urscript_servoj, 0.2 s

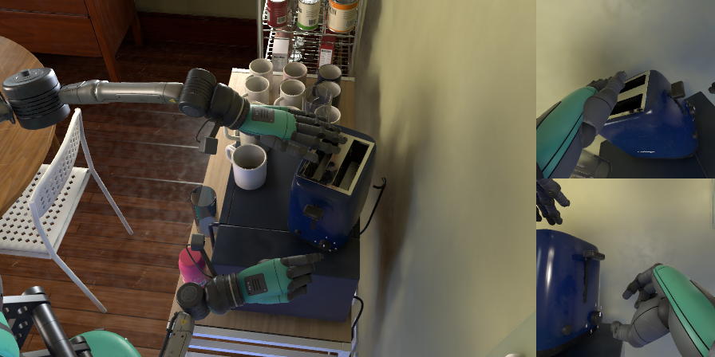R joints 11 41 -29 112 -56 -60 119, 571 -289 297, 91 -8 -40, 28 -59 76, 23, tips 15 21 124, 15 73 125, 6 44 74, -10 40 66, -21 39 60. L joints 88 3 -70 61 -121 52 -160, 636 -150 405, 23 -20 -95, -74 60 -30, 28, tips 55 -104 75, 26 -140 101, 5 -154 102, -18 -145 97, -40 -123 85. Torso joints 323. Camera 241 -588 1105, 38 48 -79, 79 -62 0
servoj([0.1895, 0.7192, -0.5108, 1.9531, -0.9835, -1.0558, 2.0855]) # right
rq_move(195) # right
set_thumb([0.015, 0.021, 0.124]) # right
set_index([0.015, 0.073, 0.125]) # right
set_middle([0.006, 0.044, 0.074]) # right
set_ring([-0.010, 0.040, 0.066]) # right
set_little([-0.021, 0.039, 0.060]) # right
servoj([1.5281, 0.0551, -1.2272, 1.0683, -2.1095, 0.9012, -2.7947]) # left
rq_move(180) # left
set_thumb([0.055, -0.104, 0.075]) # left
set_index([0.026, -0.140, 0.101]) # left
set_middle([0.005, -0.154, 0.102]) # left
set_ring([-0.018, -0.145, 0.097]) # left
set_little([-0.040, -0.123, 0.085]) # left
set_torso([0.323])

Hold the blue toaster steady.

servoj([0.1923, 0.7162, -0.5114, 1.9461, -0.9828, -1.0517, 2.0877]) # right
rq_move(196) # right
set_middle([0.006, 0.044, 0.075]) # right
servoj([1.5225, 0.0540, -1.2325, 1.0731, -2.1252, 0.8914, -2.7817]) # left
rq_move(179) # left
set_index([0.026, -0.143, 0.097]) # left
set_ring([-0.017, -0.144, 0.098]) # left
